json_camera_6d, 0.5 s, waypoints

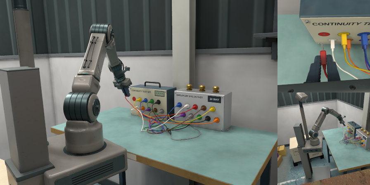R -75 13 1563, 30 77 56, 83 7 -55, 11. Base. Camera 450, -4 -98 -18
{"arm": {"position": [-0.075, 0.013, 1.563], "rotation": [0.464, -0.631, 0.621, 0.833, 0.074, -0.548], "gripper": 0.011}, "base": [0.000, 0.000, 0.000]}

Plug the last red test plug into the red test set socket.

{"arm": {"position": [-0.063, 0.043, 1.584], "rotation": [0.519, -0.626, 0.582, 0.788, 0.087, -0.610], "gripper": 0.000}, "base": [0.000, 0.000, 0.001]}
